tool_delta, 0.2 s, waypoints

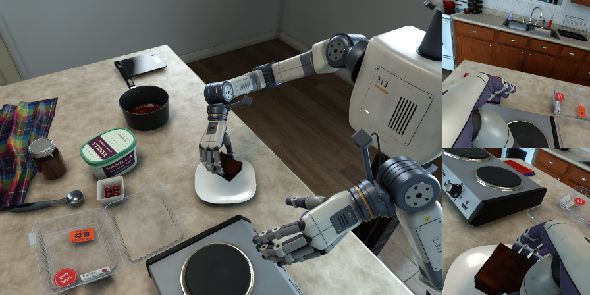R 10 726 680, 28 91 -30, -47 -14 -87, 58, tips 15 7 124, 21 81 126, 4 78 126, -12 75 122, -27 74 109. L 100 505 334, -66 64 39, 58 10 81, 96, tips 15 12 123, 21 -106 124, 4 -106 125, -13 -107 122, -28 -104 102. Base. Camera 815, 0 69 72, 100 0 0

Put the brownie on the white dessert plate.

R491479530502501498497t500502500i500500500m500500500r500500500l500500500 L500500500500500500500 B500500500
